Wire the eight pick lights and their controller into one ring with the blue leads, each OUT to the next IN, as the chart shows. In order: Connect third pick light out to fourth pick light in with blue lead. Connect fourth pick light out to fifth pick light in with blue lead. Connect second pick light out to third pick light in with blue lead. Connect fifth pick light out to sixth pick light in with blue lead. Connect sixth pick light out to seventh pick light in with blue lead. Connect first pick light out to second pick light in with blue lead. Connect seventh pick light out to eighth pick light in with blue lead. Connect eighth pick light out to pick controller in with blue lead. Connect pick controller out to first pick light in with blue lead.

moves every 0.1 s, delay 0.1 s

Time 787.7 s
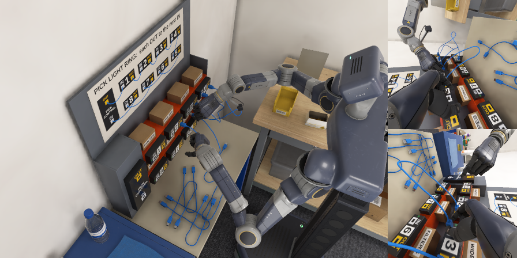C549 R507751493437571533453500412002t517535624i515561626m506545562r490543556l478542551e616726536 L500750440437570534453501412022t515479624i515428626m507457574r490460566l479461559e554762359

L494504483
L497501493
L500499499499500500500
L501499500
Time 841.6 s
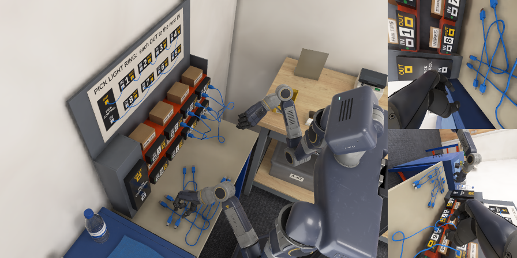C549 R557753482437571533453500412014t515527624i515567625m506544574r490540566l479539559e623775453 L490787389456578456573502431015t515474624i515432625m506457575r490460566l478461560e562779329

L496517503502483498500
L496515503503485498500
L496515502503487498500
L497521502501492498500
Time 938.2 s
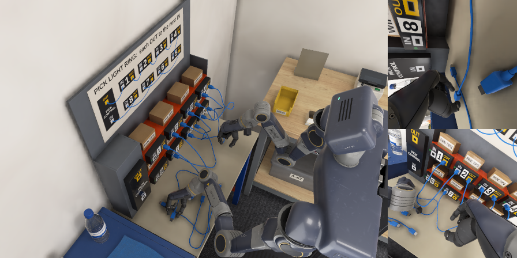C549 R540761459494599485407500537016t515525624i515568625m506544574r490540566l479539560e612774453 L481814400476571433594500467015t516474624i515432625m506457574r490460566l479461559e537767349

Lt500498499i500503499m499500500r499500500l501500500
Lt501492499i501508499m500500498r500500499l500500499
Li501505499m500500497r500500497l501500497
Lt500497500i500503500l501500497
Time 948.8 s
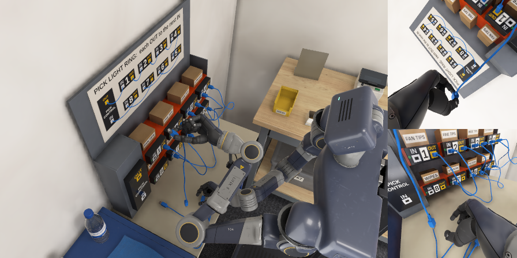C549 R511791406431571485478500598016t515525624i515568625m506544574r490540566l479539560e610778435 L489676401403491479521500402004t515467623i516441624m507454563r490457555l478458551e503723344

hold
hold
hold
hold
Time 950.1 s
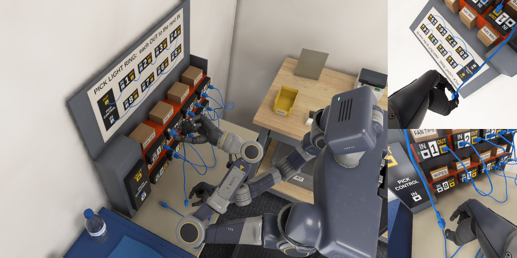C549 R502791404432568472467506594012t515527624i516566625m506544574r490541566l479539559e608778436 L489676401403492479521500402004t515467623i516441624m507454563r490457555l478458551e503723344

R488499495 L502499500
R490499496
R494499498
hold
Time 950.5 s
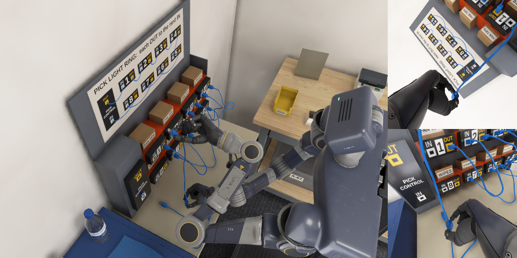C549 R497791402432568471466507594013t515527624i515567625m506544574r490541566l479539560e602776436 L489676401403492479521500402004t515467623i516441624m507454563r490457555l478458551e503723344

hold
hold
hold
hold
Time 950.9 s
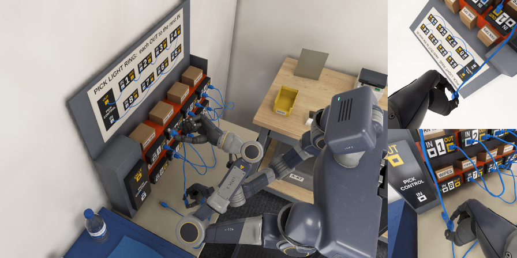C549 R497791402432568471466507594013t515527624i515567625m506544574r490541566l479539560e601776436 L490676402403491479521500402004t515467623i516441624m507454563r490457555l478458551e503723344

hold
R502499500
hold
hold
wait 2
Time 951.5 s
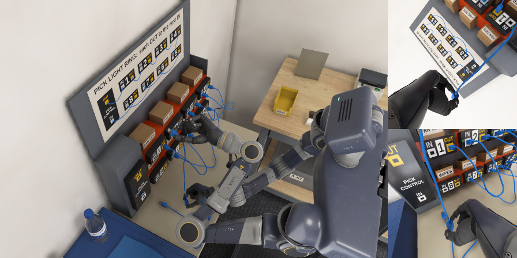C549 R497791402432568471466507594013t515527624i515567625m506544574r490541566l479539560e602776436 L489676401403491479521500402004t515467623i516441624m507454563r490457555l478458551e503723344

hold
hold
hold
hold
Rt500502500i500499500
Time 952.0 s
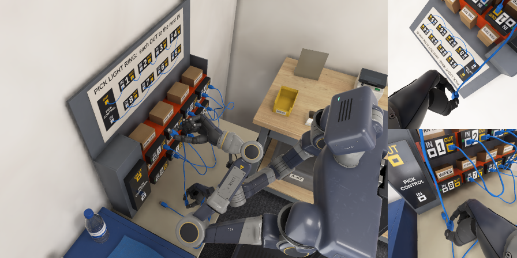C549 R497791402432568471466507594013t515527624i515567625m506544574r490541566l479539560e602776436 L489676401403491479521500402004t515467623i516441624m507454563r490457555l478458551e503723344

Rt500506500i500496500
hold
Rt500505500i500496500
Rt500504500i500495500
Rt500504500
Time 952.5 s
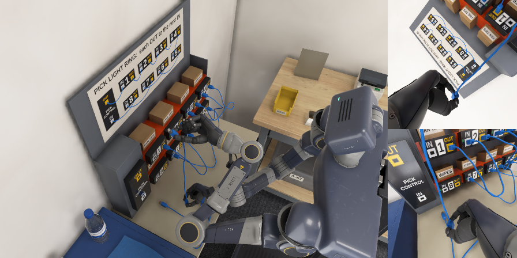C549 R497791402432568471466507594005t515533624i516563625m506544574r490541566l479539560e602776436 L489676401403491479521500402004t515467623i516441624m507454563r490457555l478458551e503723344

Rt500501499i500498499
Rt501515495i502486495m500500498r500500498l500500498
Rt503527488i505474488m500500497r500500497l501500497
Rt504534484i506468484m500500497
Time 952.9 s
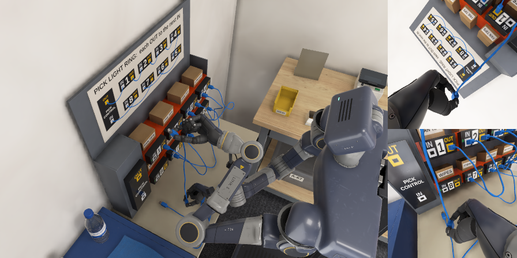C549 R497791402432568471466507594003t515534624i516560625m506544573r490541565l478539559e602776436 L489676401403491479521500402004t515467623i516441624m507454563r490457555l478458551e503723344

Rt504532484m500500497r500500497l501501497
R502498501502499498500t504532485m500500497r500500497
R503496502504497495500m500500497l500500498
R505494504507496491500m500500497r500500497l500500498
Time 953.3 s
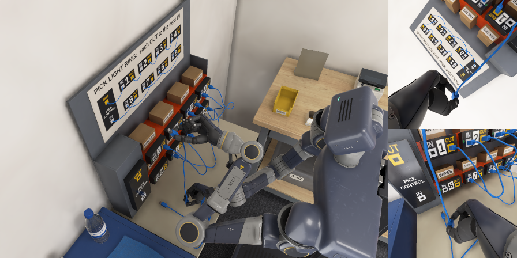C549 R497791403434570471465505594001t515536624i517560625m506544569r491541561l479540555e601776436 L489676401403491479521500402004t515467623i516441624m507454563r490457555l478458551e503723344

R507492505510495488500
R507491504512494486500t505531485m500500497r499500497l500501498
R507492505512494486500
R507492505512494486500t506531485m500500497r500501498l500501498
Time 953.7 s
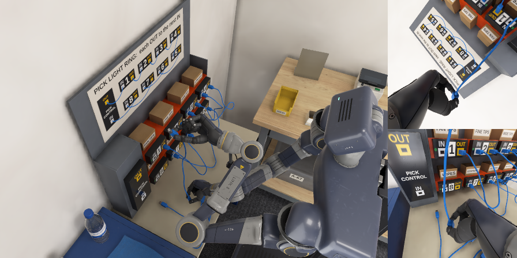C549 R500788405451584479458498591001t514536624i517560625m506544566r490540558l479540553e596773437 L489676402403491479521500402004t515467623i516441624m507454563r490457555l478458551e503723344

R507492505512494486500
R507492505512494486500
R507493505512494486500m500501498r499501499l500501499
R507493504512494486500
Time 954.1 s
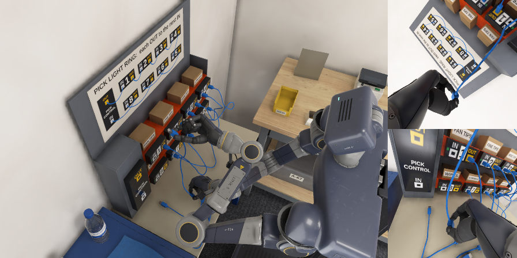C549 R504786408471595491449492586001t515536624i517560625m506544564r490541557l478541552e587769438 L489676401403491479521500402004t515467623i516441624m507454563r490457555l478458551e503723344

R507493504512494486500
R507493505512494486500r500501499
R507493504511494486500
R507493504511494486500
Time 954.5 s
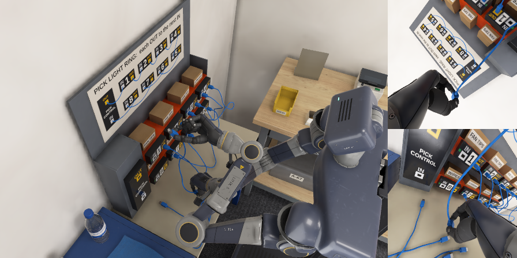C549 R507783410492599507439490579002t515536624i517560625m506545562r490542556l478542551e580764438 L489676401403491479521500402004t515467623i516441624m507454563r490457555l478458551e503723344

R507493505512494486500
R507493504512494487500e494497485
R506494504512494487500e507509467
R507496505512494486500e512512461 L500505498500502499500
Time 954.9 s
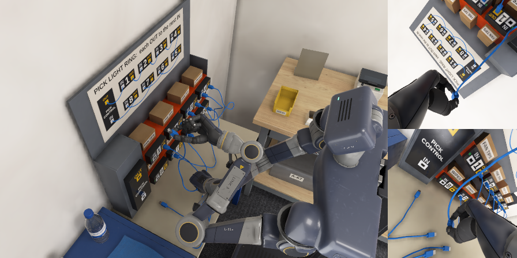C549 R510780413511596524430490571002t515536624i517560625m506545562r490543556l478542551e575761434 L489676402403491479521500402004t515467623i516441624m507454563r490457555l478458551e503723344

R508497506512494486500e510508466 L498513495500503496500
R508497506512494486500e507504473 L496519494500504495500
R507497506513494486500e504501479 L495521494499504495500
R506497507513494486500e502500484 L495522494499504494500
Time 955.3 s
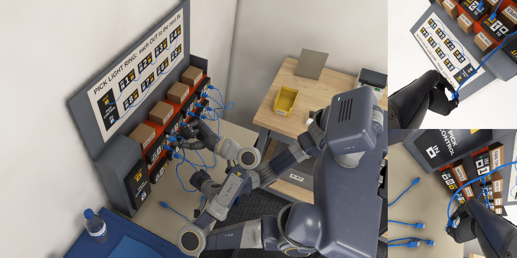C549 R514778416528586542422495563002t515536624i517560625m506545562r490543556l478542551e579764420 L488683400401497484516499401004t515467623i516441624m507454563r490457555l478458551e504728340

R506497507512494487500t507531485e502499487 L496522494499505494500
R508496508509491490500e509505494 L496521494499505494500
R510495510506487494500e517512501 L496521494499504494500
R512495512503484498500e523516509 L496521494499504494500
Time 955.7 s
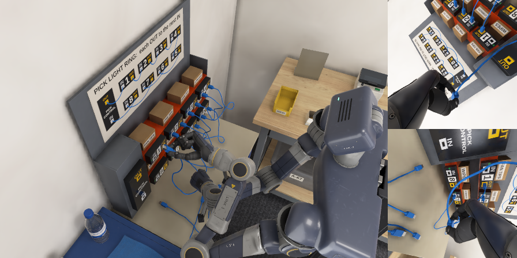C549 R517777420536572559415500552002t517536624i517560625m506545562r490543556l478542551e581765414 L485693397401506491509496400004t515467623i516441624m507454563r490457555l478458551e507737332

R512495514501482500500e527517515 L496521494499504494500
R512496515500481500500 L496522495499505494500
R512496515500481500500 L496522495499505494500
R511497516500480500500 L495522495500504494500
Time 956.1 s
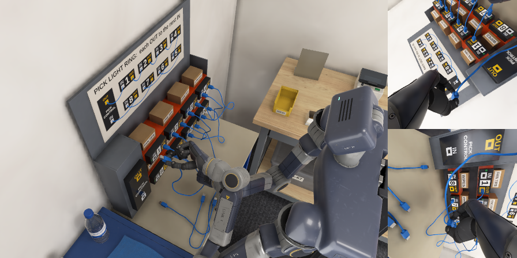C549 R521775426519571568404500527002t518536624i517560625m506545562r490543556l478542551e593772420 L482703395401515497502494400004t515467623i516441624m507454563r490457555l478458551e513746325

R510497517500480500500 L495522496500504494500
R510498517500481500500t503531485 L496523496499505494500
R510498517500481500500 L497523496499505494500
R510498517500481500500 L497524497499505494500
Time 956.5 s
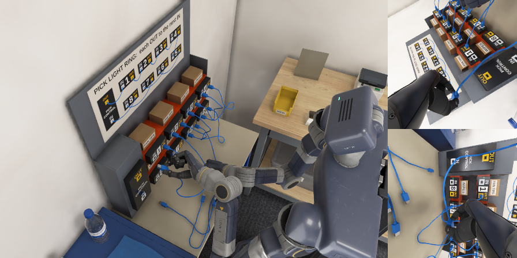C549 R524774433498571570400500497002t518536624i517560625m506545562r490543556l478542551e607778426 L480714393403524504494493400004t515467623i516441624m507454563r490457555l478458551e521754318

R510499517500481501500 L496525498499505493500
R509500517500481501500 L496525498499505493500
R508501517501481500500 L497526499498506493500
R507502516501481500500 L497526499498506492500
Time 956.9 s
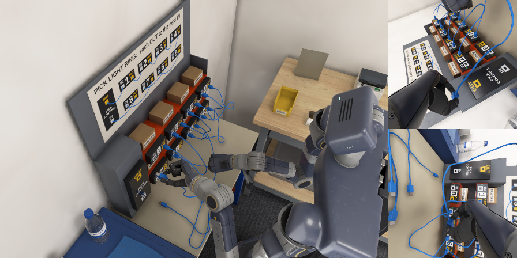C549 R527774441478571567405500469002t518536624i517560625m506545562r490543556l478542551e622780427 L478725392406534511486493401004t515467623i516441624m507454563r490457555l478458551e529761314

R506504515500481500500 L497526499499505492500e513507492
R505507516500481500500t502531485 L497526500499506493500
R504511518500481500500 L497526501499506493500
R502515518500480500500 L497527501499505492500
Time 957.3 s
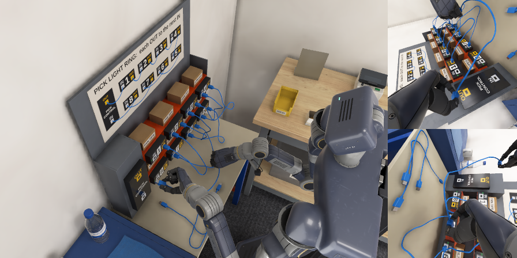C549 R528776447460571558418500443002t517536624i516560625m506545562r490543556l478542551e631779425 L476737392412544518477493403004t515467623i516441624m507454563r490457555l478458551e535764311

R499519517500480500500 L498527501499505492500
R497522515500480500500 L498526501499506493500
R496522514500481500500 L497526501499506493500
R495519512500482501500 L497526501499506492500
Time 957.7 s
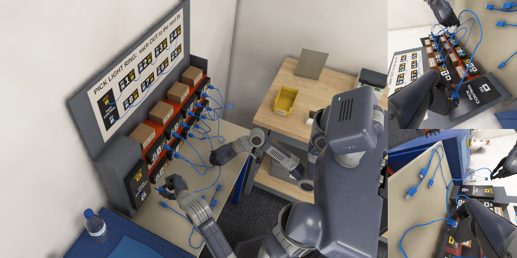C549 R527785454445571544438500422002t517536624i516560625m506545562r490543556l478542551e631779423 L475750393419554524468495405004t515467623i516441624m507454563r490457555l478458551e540767310

R492514511500485501500 L497526502499506492500
R486510513500490500500 L497526504499506492500
R478508516 L497525506498506492500
R472505517 L497525508498505494500
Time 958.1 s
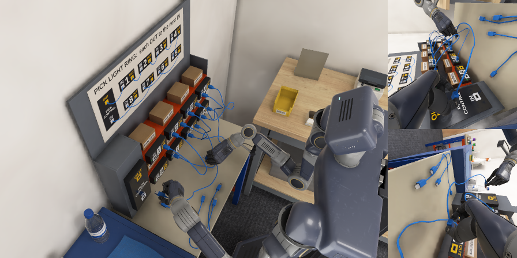C549 R521791459437571533453500411002t517536624i516560625m506545562r490543556l478542551e622780426 L474762395429564530459498409004t515467623i516441624m507454563r490457555l478458551e541768310

R470502517 L497526511499503495500
R470499517 L498526514500502497500
R471499517 L498524517500501498500
R476499517 L498522520500501499500e495500506
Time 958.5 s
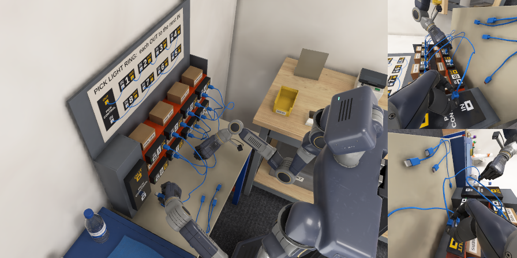C549 R507792467437571533454500411002t517536624i516560625m506545562r490543556l478542551e609778433 L472774400435569532455499411004t515467623i516441624m507454563r490457555l478458551e540768313

R482499516 L498521521500501499500
R486498516 L498520522500501499500t502485495i502514494
R489497515t502531485i506468483 L499518524500501499500t503483494i503516493
R493498510 L501515524500501499500t502485495i502514495
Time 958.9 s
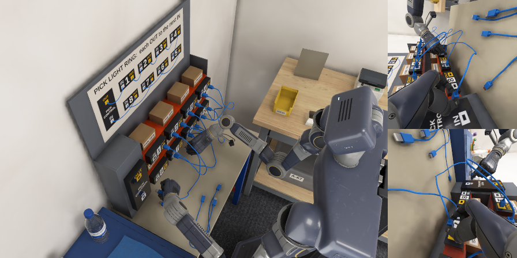C549 R499792474437571533453500412002t517536624i516560625m506545562r490543556l478542551e600775438 L471783410437570533453500411004t515467623i516441624m507454563r490457555l478458551e538768316

R498499504 L503513524t503481493i503517493
L504511524t503480492i504519492
L505508524t502487496i502513495
L504507523
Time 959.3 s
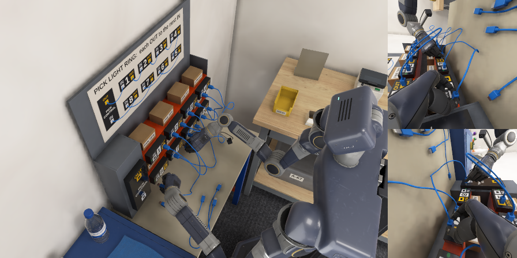C549 R498792476437571533453500412002t516536624i516560625m506545562r490543556l478542551e597774440 L471789421438571533453500412003t516466623i518441625m507454563r490457555l478458551e534767322

L504506521t502488497
L503503514i502512496
Lt502487496i502512496
hold
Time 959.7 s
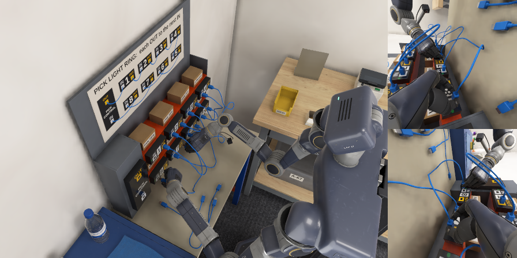C549 R498792476437571533453500412002t516536624i516560625m506545562r490543556l478542551e597774440 L472792429438571533453500412004t515467624i516441624m507454563r490457555l478458551e532766326

L502499499
hold
hold
R500500501500498500500
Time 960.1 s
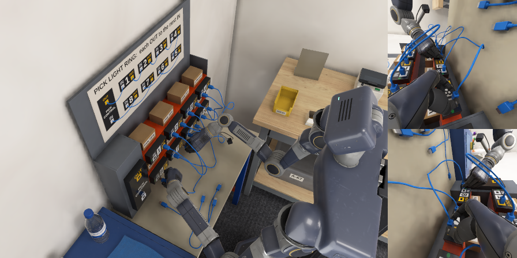C549 R498792476437571533453500412002t516536624i516560625m506545562r490543556l478542551e597774440 L473792429438571533453500412004t516466624i516441624m507454563r490457555l478458551e532766327

R498500502500496500500t502531485
R498500502500496500500
R498500501501497500500
R497500501502497499500
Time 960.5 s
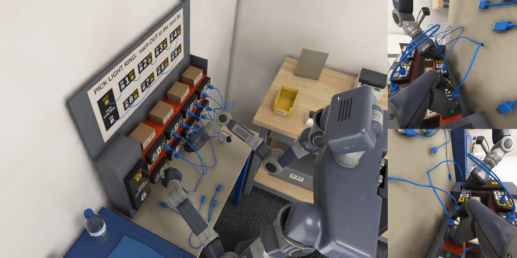C549 R497792477436571530458500409002t515536624i516560625m506545562r490543556l478542551e596773441 L473792429438571533453500412004t516466624i516441624m507454563r490457555l478458551e532766327

R496499502502497499500
R496499503504496498500
R495499503505494498500
R494498504505494498500
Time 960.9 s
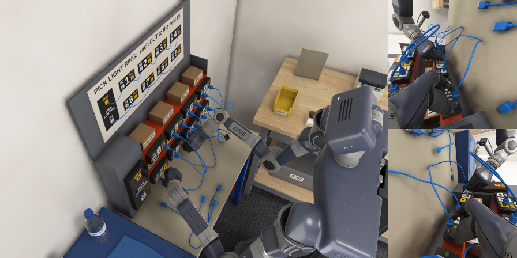C549 R495792478436571529463505407002t516536624i516560625m506545562r490543556l478542551e593771444 L473792429438571533453500412004t516466624i516441624m507454563r490457555l478458551e532766327

R493497506504496498500
R492497507503498499500
R492498507502499500500t500530486
R492498509
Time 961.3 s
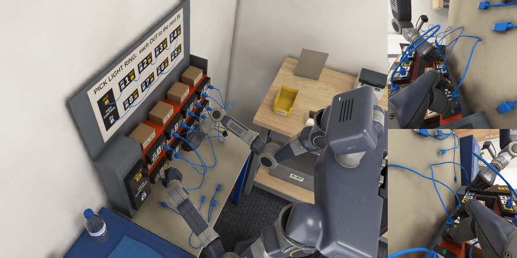C549 R493792479436571528469510405001t518536624i516560625m506545562r490543556l478542551e590769446 L473791428438571533453500412004t516466624i516441624m507454563r490457555l478458551e532766327

R492498510
R491497509t501531485i506468484
R490496508
R490497509
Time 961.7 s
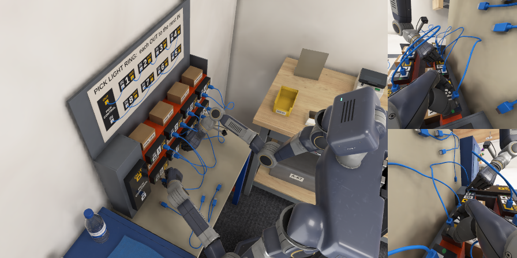C549 R493792479436572528470510405001t520537623i516561625m506545562r490543556l478542551e589767448 L473791428438570534453500412004t516466624i516441624m507454563r490457555l478458551e532766327

R494499508
R498500504500503502500
R500500500498506503500
R502501498496507503500
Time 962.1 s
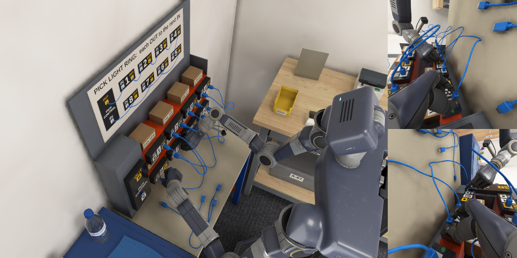C549 R492792480436571529468509406000t521538623i516562626m506545562r490543556l478542551e589767448 L473791428438571534453500412004t516466624i516441624m507454563r490457555l478458551e532766327

R504501496495506503500
R504500497496504502500
R503500497t503530485i506467483
hold
